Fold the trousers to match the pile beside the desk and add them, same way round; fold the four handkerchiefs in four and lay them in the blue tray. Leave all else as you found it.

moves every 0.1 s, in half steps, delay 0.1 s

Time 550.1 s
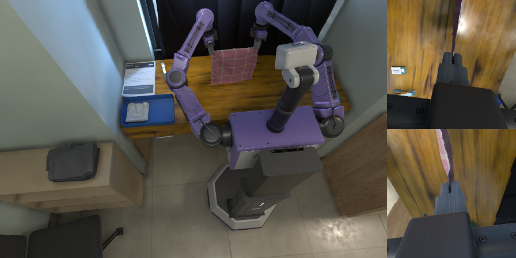C562 R582725496503600500492500600002e623671424 L520725491517598502508501400001e477695416

hold
hold
hold
hold
hold
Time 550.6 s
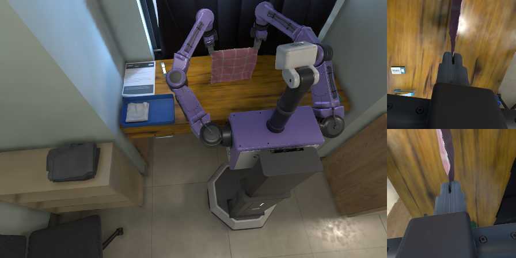C562 R582725496503600500492500600002e623671424 L520725491517598502508501400001e477695416

hold
hold
hold
hold
hold
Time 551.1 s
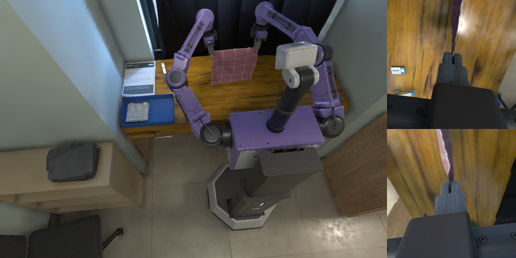C562 R582725496503600500492500600002e623671424 L520725491517598502508501400001e477695416

R502510461502500501500 L504510463502500501500
R507520422506500500500 L509520423504500499500
R510526387508500501500 L511526390506500500500e409522438
R510534368510500501500 L511536371511500499500
R511558352516500501500e556420407 L511558354515500501500
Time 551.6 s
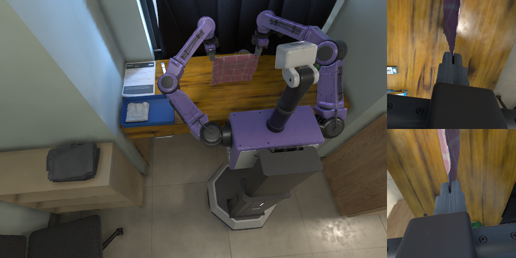C562 R583728484503600504492496600002e629661416 L521728479517598505508504400001e468696410

R512584342521500501500 L512584342520500503500
R512614337523498501500 L512614337523500501500
R511636341523498501500 L512636342523500501500
R511644367518500502500e468474449 L511642367519500500500e446558402
R509638398514500503500e410492460 L509636398515500501500e464554423
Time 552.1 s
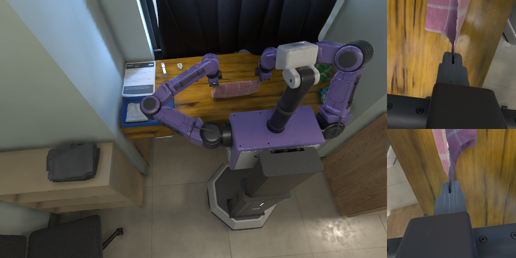C562 R586749451502598521492479597002e635646396 L524750447515597521508520402001e449706389

R506614430508500503500e403504476 L506612430
R505590453 L506586451504500499500
R503554472 L504552470
R503528486 L503526484
hold
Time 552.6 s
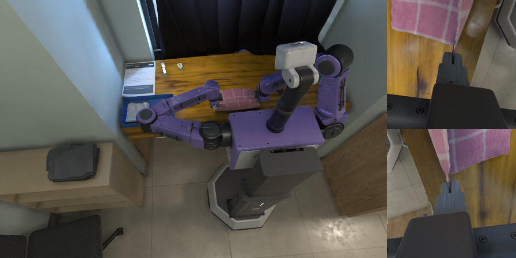C562 R587770438502597526492474596002e618646391 L525770433516595527508526404001e444714377

hold
hold
hold
hold
R499498502498500499500 L499500504497500501500
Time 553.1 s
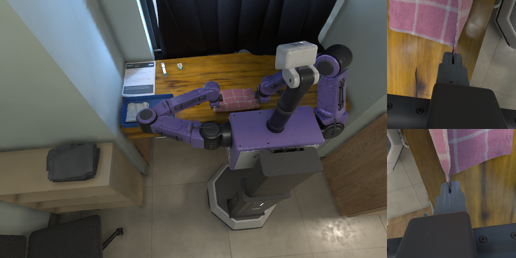C562 R587771438501597526492475596002e617647391 L525770433516595526508525404001e444714377

R498496512485500499500 L499500516485502499500
R498496525473500498500 L498498531473502499500
R501496536463500496500 L499498542463502498500
R503498543459500497500 L501498549458500499500
R503502556461500498500 L499502559461500498500
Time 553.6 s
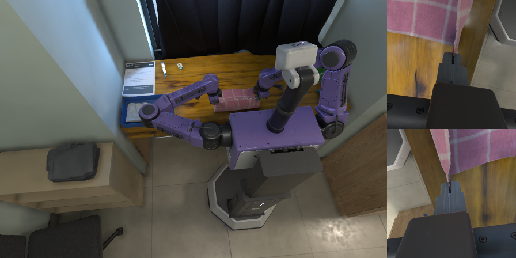C562 R587770442503599511492490599002e626649401 L525770438516598511507510401001e446714383

R501510568465500497500 L498508569465500497500
R499516578469500498500 L498516577470500496500e548512573
R498522582471500499500 L496522581472500497500
R498532577473500498500 L496534577473500498500
R498544569475500498500 L498542571477500499500
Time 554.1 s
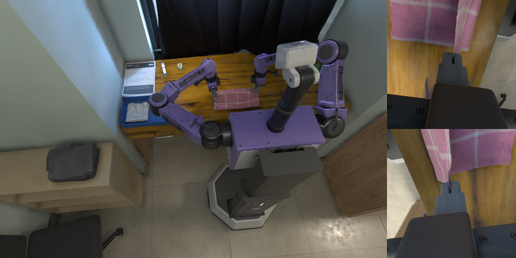C562 R587772457505599485492515598002e633664420 L524773454519597486507484402001e455714399

R498552563477500499500 L498550565479500499500
R499554561479502499500 L497552560479498499500
R500550551484500499500 L497550547483498501500
R500546538488500498500 L498546537487500500500e543528529
R500544525492500499500 L498542527492500499500
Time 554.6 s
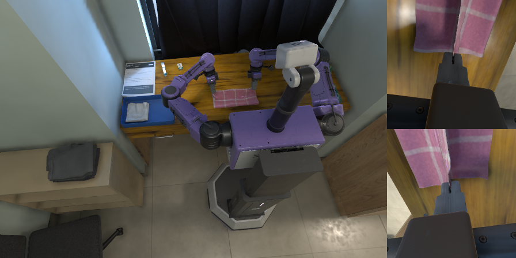C562 R586783470506595469492531595002e628684432 L524783466519593470507468405001e468718412

R499542521494500500500 L499540521494500500500
R499542521494500500500 L499538521494500500500
R499540521494500500500 L500538519494500500500
R501530517 L499526515
R499516508498500499500
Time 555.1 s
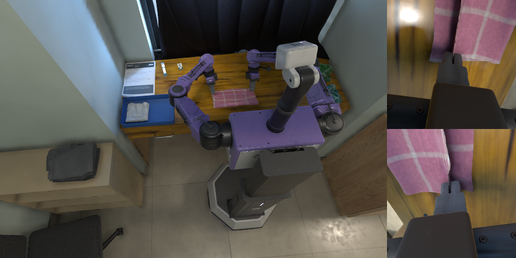C562 R586792475506593464492536593002e624697435 L523792471520592465507463407001e475723416

hold
hold
hold
hold
hold
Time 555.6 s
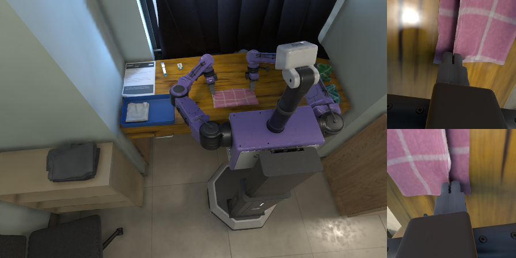C562 R586793476507593464492537593002e623700436 L523793472520592465507463407001e477724417

R501500498498500499522 L500500500498500499522
R500498500
hold
hold
hold
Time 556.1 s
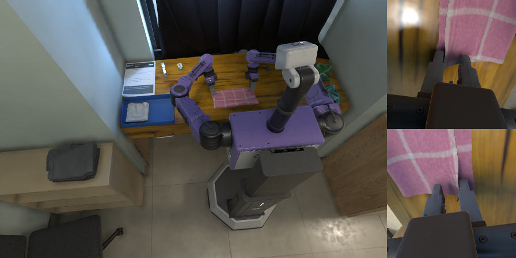C562 R586793476507593463492538592024e623701436 L523793472520591464507462408023e477724417

R500498500 L500498500
R501498503502500501500 L499498502502500501500
R500498513508500501500 L498496512508500501500
R501498523516500501500 L494496523516500503500
R499498534521500501500 L493496534520500503500
R501494536525500502506 L491494535525500502506
R505478529527500502500 L489478526527500501500e468494481
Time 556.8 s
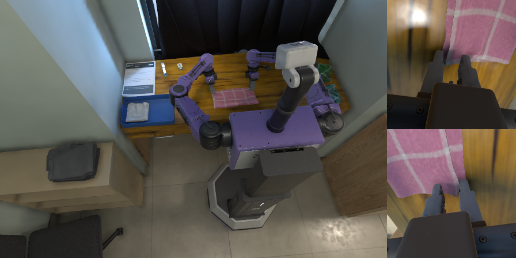C562 R586793479506595470492531595024e623699435 L523792475519594471507469405023e476723417

R509458518531500502500 L488458517531500502500
R510442509535500503500 L489442509535500503500
R511440504533502502540 L491440503535498503508
R527452496525514502540 L494458498524490504500
R541468490513528500524 L498480493509480503500
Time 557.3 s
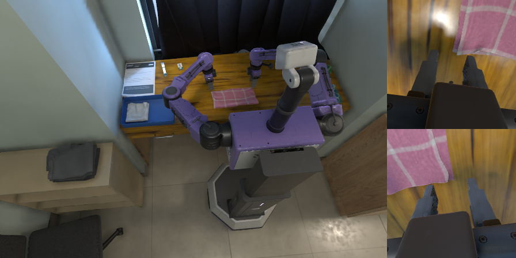C562 R588783483504600494493506600070e628680430 L520783479517598495508494401037e466719410

R551478485504538499500 L501496490501472503500
R556482485500542500500e531464483 L504500489497470503500e492498493
R556482483500544500500e531468483 L504500489497468503500
R556482483500544500500e530468480 L504502487497470503500
R556482483501544498500e524468478 L502502488497470503500
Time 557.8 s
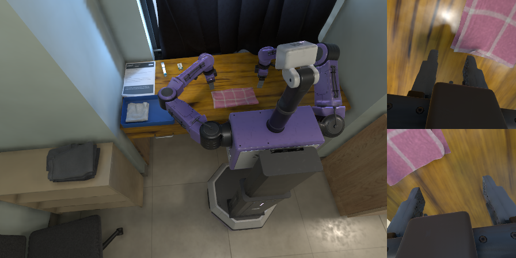C562 R598779481503600497518502598084e633673427 L520781477515599500526496404037e464718409

R556482483501542498500 L502502488497470503500
R554482482501542498500 L502500488497468503500
R554482482500542500500 L503500486497468503500
R556482483500544500500 L503500486499470504500
R556482483500544500500 L502500488499470504500
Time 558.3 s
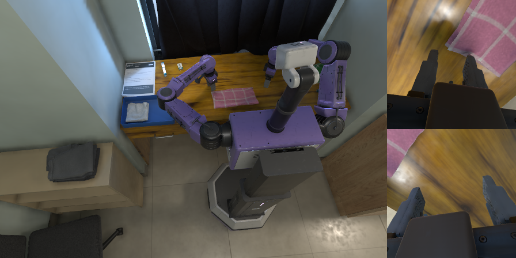C562 R609775477503600497548501588084e638666422 L521782474513599501548494412037e463716408

R556484483500542500500 L504502487497470503500
R554482482501542498500 L504502489497470501500
R556482483501542498500 L504500489497470501500
R556482483501542498500 L502500488497468503500e497498497
R556482483502542501500 L503500486497468503500
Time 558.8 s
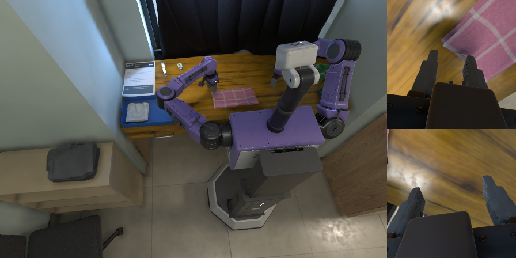C562 R623771473502600497575501566084e642660415 L522782472511599502568494427037e462714407

R554482482502542501500 L503502486499470504500
R556482483500544500500 L503502486499470504500
R556484483501544498500 L502500488499470504500
R556484483501544498500 L503500486497468503500
R556482485501542498500 L502500488497468503500
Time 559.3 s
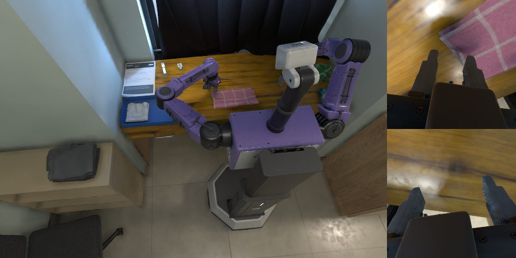C562 R635767470501600498592500538084e645655410 L522782469507600503583496444037e462712407

R556482483500542500500 L503502486497470503500
R556482483500542500500 L504500487497470503500e498498499
R556482483500542500500 L503500486497470503500
R554482482501542498500 L503500486497470503500
R554482482501542498500 L502502488497470503500
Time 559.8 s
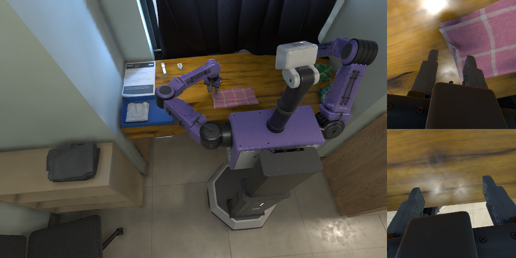C562 R645764467500600498599500511084e647652406 L523782466505600502593496463037e462711407

R556482483503544499500 L503502486497470503500
R556482483502544501500 L503500486499468504500
R556482483500544500500 L503500486499468504500
R556482483500542500500 L503500486499470504500
R556482485501542498500 L504500489497470501500
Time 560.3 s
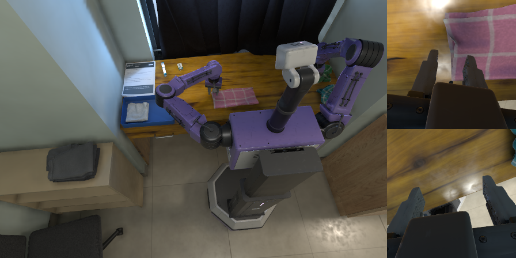C562 R657760463500600499598500479084e649650401 L523783463502600501599498485037e462709407

R556484485501542498500 L502500488497470503500e500498500
R552484483501540498500 L502502488497470503500
R537488489500528500500 L503502491
L502500494500490500500
L501500498500496500500
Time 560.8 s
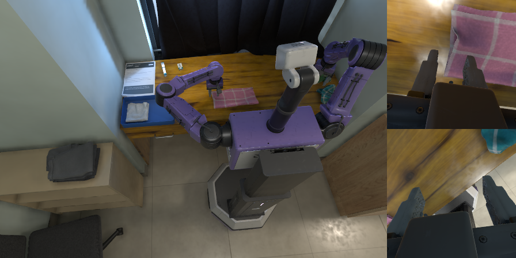C562 R669756460500600499587500450084e649648398 L524783461499600499600501507037e462708407

hold
R500500500501500498500
hold
hold
hold
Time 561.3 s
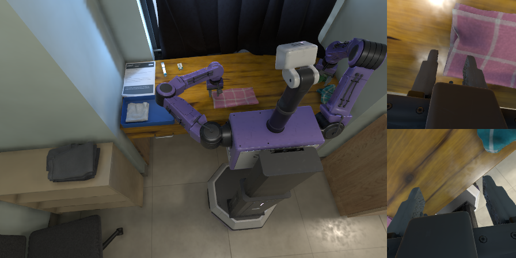C562 R669756460500600499586499449084e649648398 L524783461500600499600501509037e462708407

L507522498501502496500
L513546498502502494500
L513562498
L507558498
L503540499
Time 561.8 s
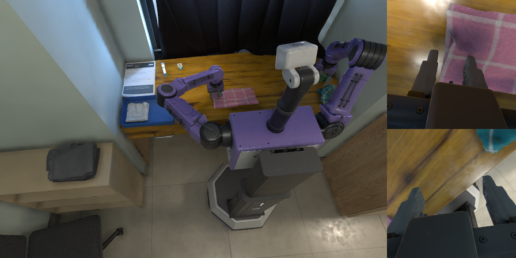C562 R669756460501600499586499449084e649648398 L526791460502600500600498508037e463712408

hold
hold
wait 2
L500502500
L500504500
L500508500
